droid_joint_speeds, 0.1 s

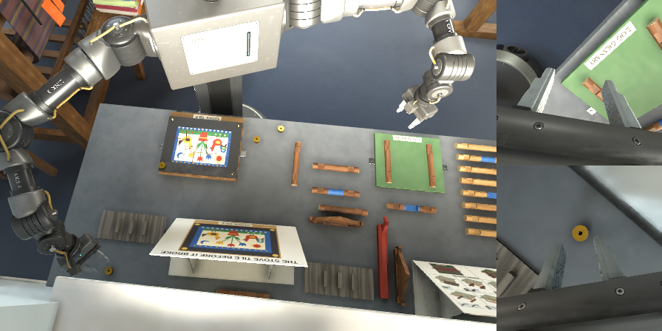R joints 88 64 -114 76 -41 12 -105, 580 -534 59, 36 22 -91, 53 -85 0, 38. L joints 118 85 -127 101 -81 1 26, 360 605 123, 0 0 -100, 98 19 0, 63. Torso joints 690. Base. Camera 777 -99 1179, -34 10 -94, 26 97 1

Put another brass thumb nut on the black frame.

[-0.20, -0.14, 0.02, -0.24, 0.19, 0.14, 0.00, 0.66, 0.00, -0.01, 0.00, -0.01, 0.00, 0.00, 0.00, 0.43, -0.001, 0.000, 0.000, 0.00]
